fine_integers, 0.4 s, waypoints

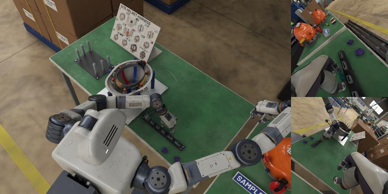R 600 -500 1093, 0 0 -100, 17 99 0, 11, tips 15 28 125, 16 65 125, 6 44 74, -10 41 66, -22 39 59. L 483 -97 803, 0 0 -100, 18 98 0, 19, tips 15 -23 124, 15 -70 125, 6 -44 74, -10 -40 66, -22 -39 59. Base. Camera -155 -296 2113, 49 27 -83, 48 -88 0
59955,-49954,109287,-2660,-31263,-9,1102,1540,2849,12492,1552,6529,12504,607,4374,7428,-991,4060,6606,-2173,3884,5942,48346,-9738,80312,-2788,-31288,-75,1863,1535,-2326,12402,1497,-7027,12518,647,-4351,7432,-963,-4020,6558,-2160,-3912,5946,0,0,0

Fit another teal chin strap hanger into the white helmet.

59954,-49955,109288,-2661,-31263,-9,1151,1541,2839,12494,1535,6582,12516,601,4364,7427,-994,4066,6585,-2150,3879,5935,48355,-9723,80322,-2784,-31290,-79,1177,1492,-2780,12406,1504,-6431,12524,642,-4363,7455,-965,-4019,6532,-2143,-3912,5949,-1,-6,-1
